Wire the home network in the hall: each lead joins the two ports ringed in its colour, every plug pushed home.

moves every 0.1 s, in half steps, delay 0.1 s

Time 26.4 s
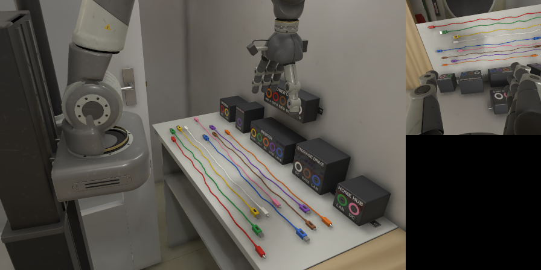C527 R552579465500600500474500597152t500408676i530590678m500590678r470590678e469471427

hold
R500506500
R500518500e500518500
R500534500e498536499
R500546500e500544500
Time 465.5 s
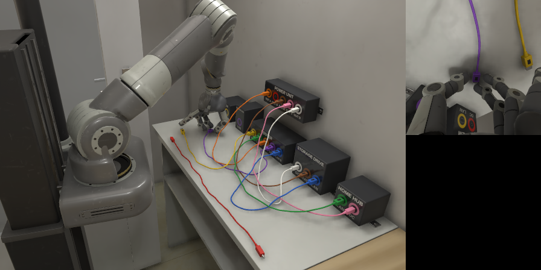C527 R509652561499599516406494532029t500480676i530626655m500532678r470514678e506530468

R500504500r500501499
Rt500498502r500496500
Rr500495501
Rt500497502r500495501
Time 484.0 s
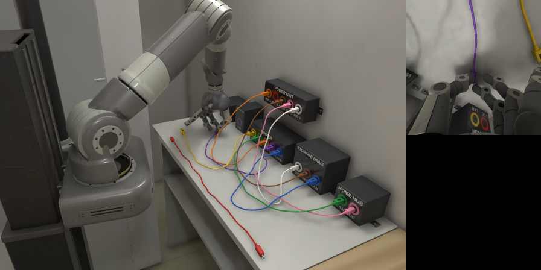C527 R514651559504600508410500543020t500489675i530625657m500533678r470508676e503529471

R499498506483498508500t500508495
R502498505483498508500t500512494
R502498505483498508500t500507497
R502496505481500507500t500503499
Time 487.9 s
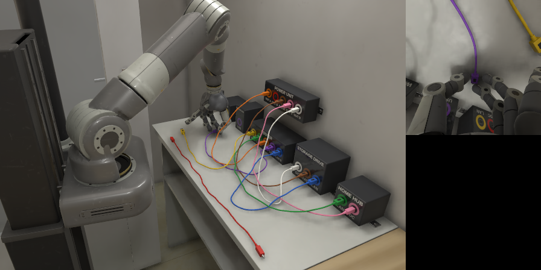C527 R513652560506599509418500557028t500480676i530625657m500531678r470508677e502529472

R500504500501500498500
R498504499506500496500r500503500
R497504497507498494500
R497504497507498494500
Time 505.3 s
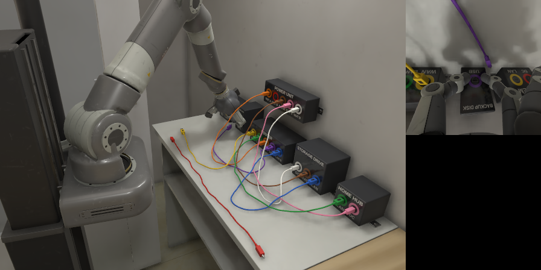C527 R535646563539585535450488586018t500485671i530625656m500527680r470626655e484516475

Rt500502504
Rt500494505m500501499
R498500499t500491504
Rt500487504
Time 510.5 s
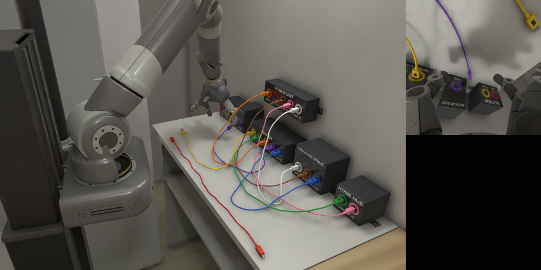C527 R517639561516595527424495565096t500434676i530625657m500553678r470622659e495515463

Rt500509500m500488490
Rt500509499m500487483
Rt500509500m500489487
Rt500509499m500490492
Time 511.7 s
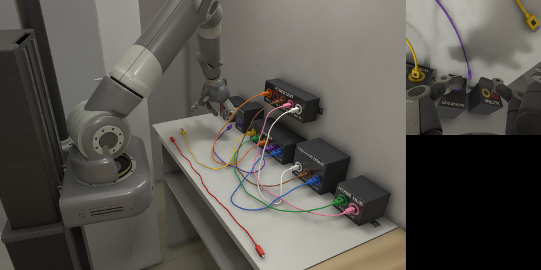C527 R517639561516595527424495565027t500470657i530625657m500521660r470622659e495515463

Rt500503500m500498499
Rt500508497i500497502m500489494r500500499
Rt500501499i500499500m500498499r500503498
Rt500507498i500498502m500492497r500501499
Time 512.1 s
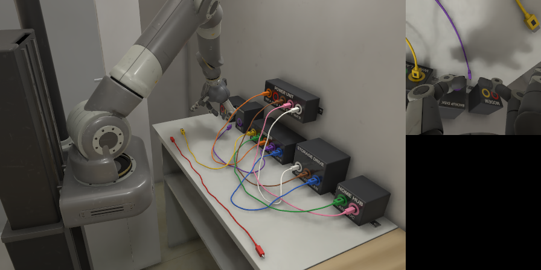C527 R517639561516595527424495565016t500475657i530623659m500515657r470620661e495515463

Rt500501501i500502498m500506503r500505496
Rr500504496
hold
R503502503t500500501m500503501
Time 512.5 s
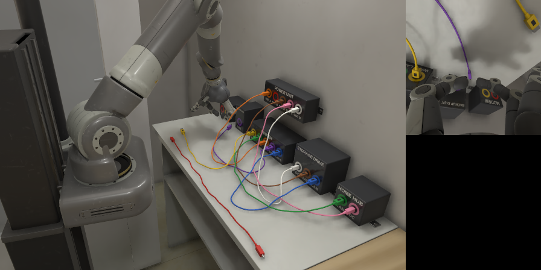C527 R517639561516595527424495565018t500477657i530621661m500518659r470623658e495515463

R509506509i500503497r500501499
R516508514i500503497
R518510515i500503497
R517510516i500506494
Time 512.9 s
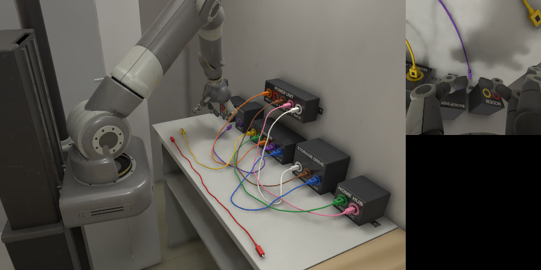C527 R519640563516595527424495565019t500477658i530618663m500520660r470625657e497518465

R517510516
R517508516
R516510514
R516508514
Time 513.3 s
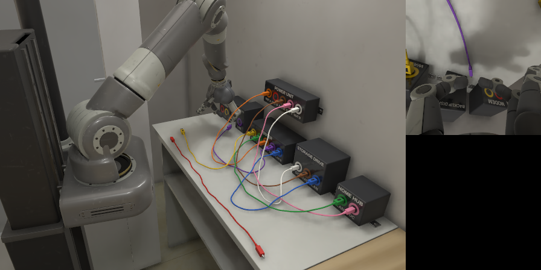C527 R523642566516595526424495565019t500477658i530619662m500520660r470625657e499522467

R514508513501500498500
R509506509
R504502506
hold
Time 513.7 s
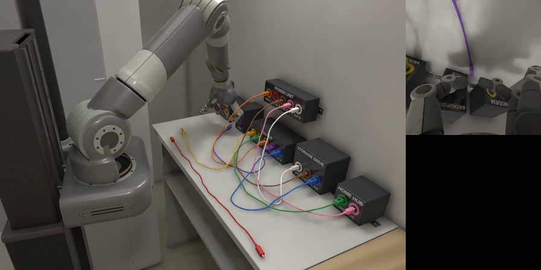C527 R526644569517595527424495565019t500477658i530619662m500520660r470625657e500524469

R502500501
hold
hold
hold
R502518501497498501500
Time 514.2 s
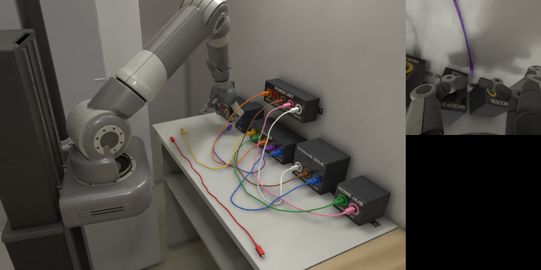C527 R526644569517595527424495565019t500477658i530619662m500520660r470625657e500524469

R504536502496496500500
R505544502496494498500
R504540502498496499500
R502530501500498500500
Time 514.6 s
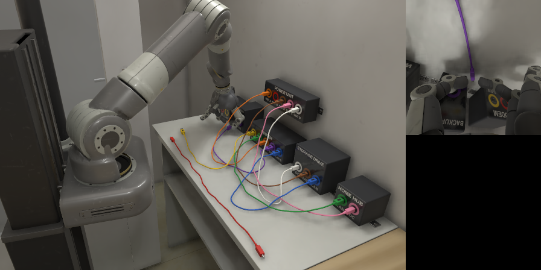C527 R527653570516596525422497563019t500477658i530619662m500520660r470625657e502530473

R502520501
R501510498
hold
hold
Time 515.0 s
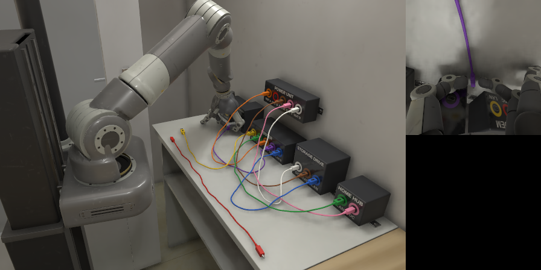C527 R527656569516596525422497562019t500477658i530619662m500520660r470625657e502532473

hold
Rt500505500m500495500
hold
Rt500505500m500495500
Rt500504500m500495500
Rt500503500m500495500
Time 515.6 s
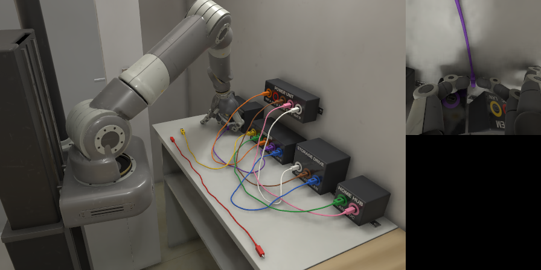C527 R527656569516596525422497562010t500482658i530619662m500515660r470625657e502531473

Rt500504500m500495500
Rt500500499m500498499r500499501
R500500500t500503497i500503498m500493496r500494505
Rt500506495i500499501m500489492r500493506
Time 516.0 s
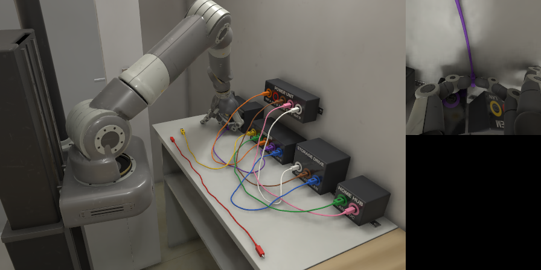C527 R527655569516596525422497562006t500483658i530619662m500513660r470624657e502531473

Rt500507495i500494504m500488492r500492506
Rt500508496i500491506m500488494r500492506
Ri500492506r500492506
Ri500492505r500492505
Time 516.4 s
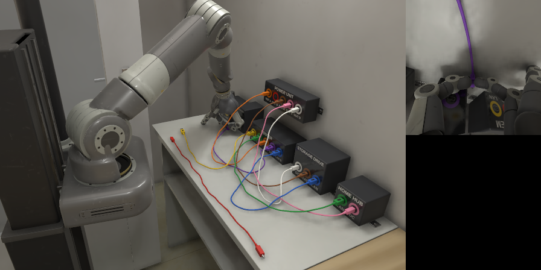C527 R527655570516596525422497562003t500484657i530614666m500511659r470615665e502531473

Ri500492505r500492505
Ri500492505r500492505
Ri500492505m500488493r500492505
Ri500492505r500492504
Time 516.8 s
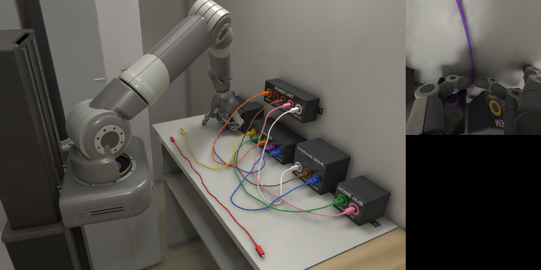C527 R527655570515596525422496562003t500484657i530610668m500511659r470605671e503531473

R496498498i500492505r500492504
R486492496
R472490494498496499500i500492505r500496502
R459492494498486499500
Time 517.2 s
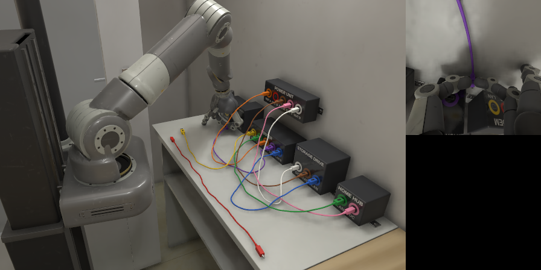C527 R525654569515596525422496562003t500484657i530604672m500511659r470596676e501529472

R451496496501480498500
R451500496500478500500
R460504495498482499500
R477512498
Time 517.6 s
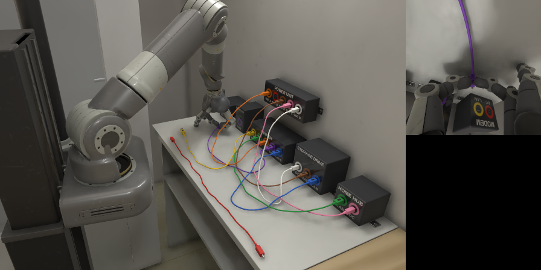C527 R514653568512596527414496550003t500484657i530601674m500511659r470595676e500527472

R487514499500496500500
hold
R499510497498500499500
hold
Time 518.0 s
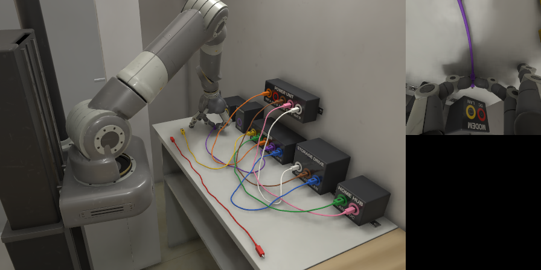C527 R512654568510596528412495548003t500484657i530602673m500511659r470595676e501527471

hold
R501508498504500506500
R503506497509500515500
R508502497512500521500
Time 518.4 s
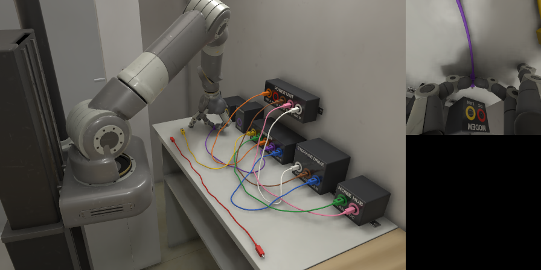C527 R512655568505595530413489548003t500484657i530602674m500511659r470595676e505530468

R506498496512498521500
R505498498511500518500
R504498500510500518500
hold
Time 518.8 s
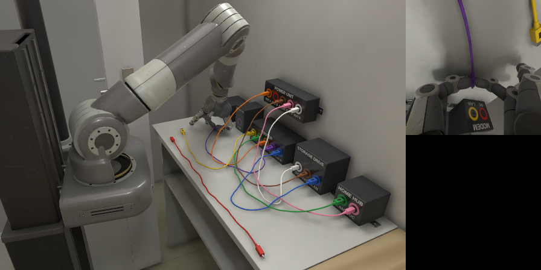C527 R513655568491592538416473546003t500484657i530601674m500511659r470595676e516537459

R503500499503500503500
hold
hold
R506498496497500497500t500505497m500491495
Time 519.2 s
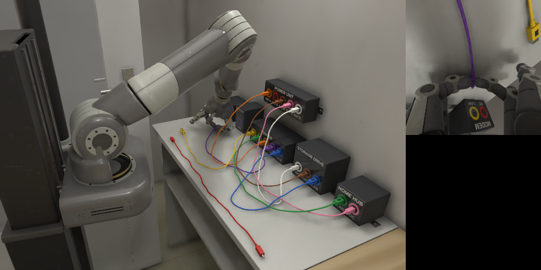C527 R513655568488591540417469546003t500484657i530601674m500511659r470595676e517538458

R509498495496500494500t500502499m500497498
R506496496493500490500t500499500m500501500
R506496496492500490500t500498500m500502500
R504494500489498491500t500496500m500503500
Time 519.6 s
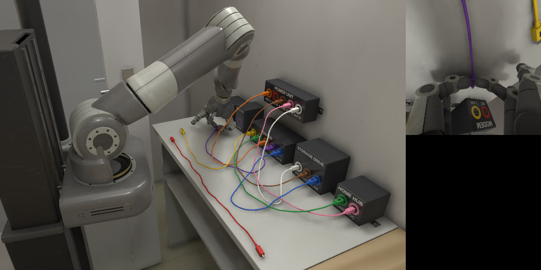C527 R514654567493593536415475546006t500484658i530601674m500513660r470595676e513534461

R507496499486498492500
R509496500486500492500t500499500i500507496m500503500r500509496
R507498499489500491500i500513491r500519490
R508500497490500493500i500517489r500518489
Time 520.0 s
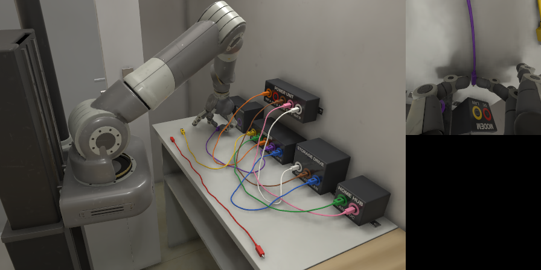C527 R516654566499596527413485548012t500481657i530604672m500516660r470600674e509532466

R509502495491500496500i500513491r500513491
R508502497495498498500i500509493r500509493
R509502495496500498500r500507495
R507504494
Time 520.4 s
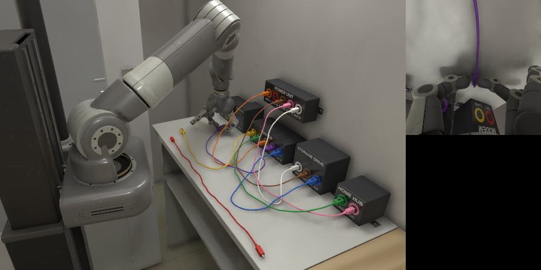C527 R518654566501597522413491548012t500481657i530620661m500517660r470618663e508533468

R506506496e506506496
R505504498e506506496
R503502497r500501499e503504499
R500502500e500500500
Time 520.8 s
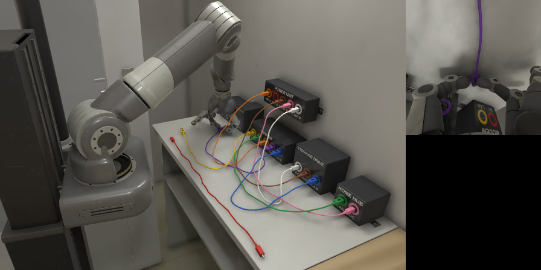C527 R520655565502598521413491548012t500481657i530621660m500517660r470621661e509534467

hold
R500500500r500503497
hold
hold
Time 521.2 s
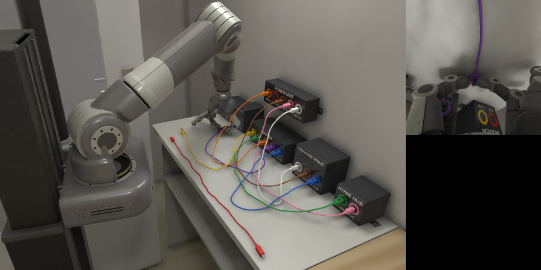C527 R519655565502598521413491548012t500481657i530621660m500516660r470619662e509534468

R496500494r500504496
R494500489
R494502484499500497500
R493502486i500501499r500505496
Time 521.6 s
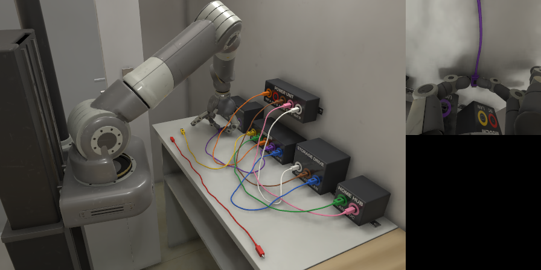C527 R519655563502598521413491548012t500481657i530621660m500516660r470618662e508532467

R492502490
R493502490499500497500
R494504495497500497500r500502498
R493504501497500497500i500501499r500501499
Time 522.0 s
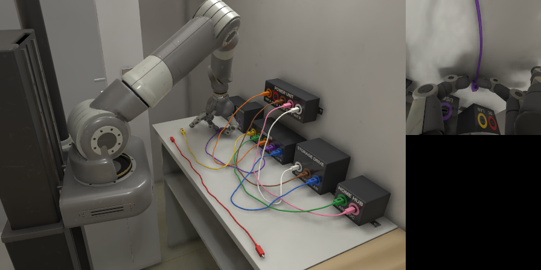C527 R517656561504598521413493548012t500481657i530622659m500516660r470622659e507530467

R497506503i500502498r500502498
R497508501499500497500r500504496
hold
Rr500504496
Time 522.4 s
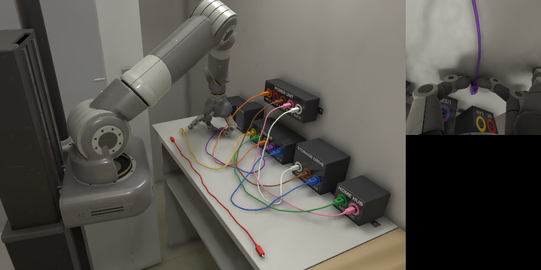C527 R516658561506598519413496548012t500481657i530623658m500516660r470621660e505531469

Rt500499501r500503497
hold
Rr500503497
Rr500503497
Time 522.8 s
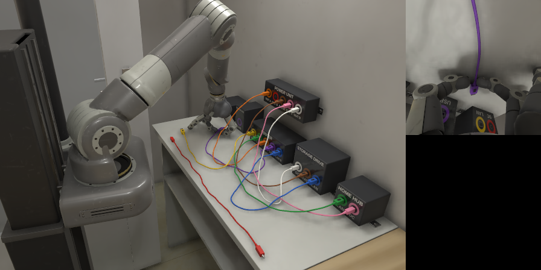C527 R516658561506598519413496548012t500481657i530624657m500516660r470620661e505531469

R500502500r500503497
Rt500504501i500501500m500496501r500505495
Rm500495500
Rt500504500m500495500
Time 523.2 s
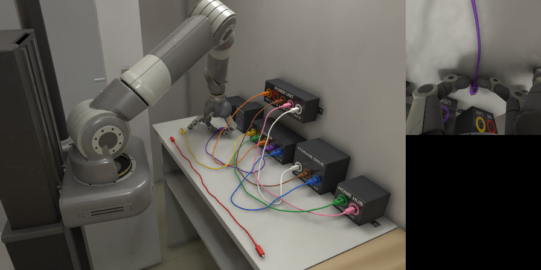C527 R516658561506598519413496548009t500483658i530625657m500515660r470619662e505531469

Rt500504500m500495500
Rm500495500
Rt500503500m500495500
Rt500504500
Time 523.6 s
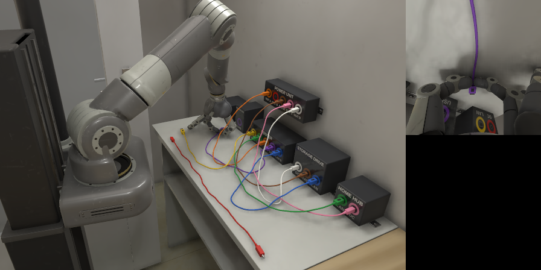C527 R516658561506598519413496548000t500487658i530625657m500509660r470619662e505531469

Rt500503499m500494497r500505496
Rt500510493i500496503m500482488r500502498
Rt500517488i500493506m500472479r500498502
Rt500519487i500493506m500469476r500493505
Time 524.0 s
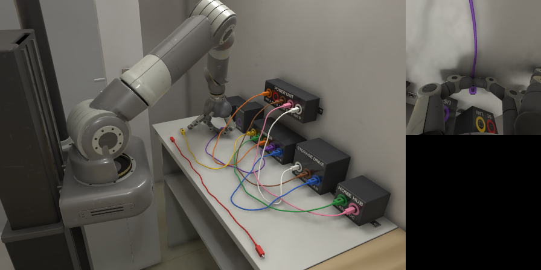C527 R516658561506598519413496548000t500488658i530622659m500508660r470619662e505531469

Ri500492506r500493505
Ri500492506r500493505
Rt500519487i500492506r500492505
Ri500492506m500469475r500492505
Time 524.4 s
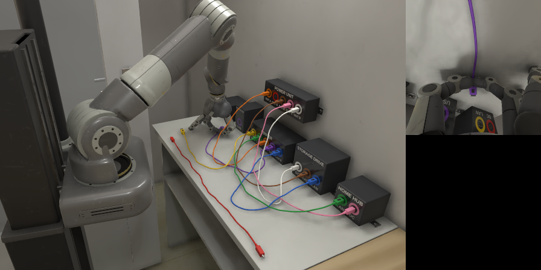C527 R516658561505598520413495548000t500488658i530618663m500508661r470611668e506531469

Ri500507494r500509493
Ri500514487r500517488
Ri500516485r500517487
Ri500508492r500511491
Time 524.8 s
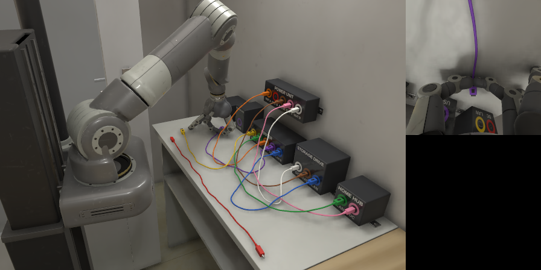C527 R516658561505598520413495548000t500488658i530627655m500508661r470619662e506531469

Ri500498502
Ri500495505
Ri500496504
hold
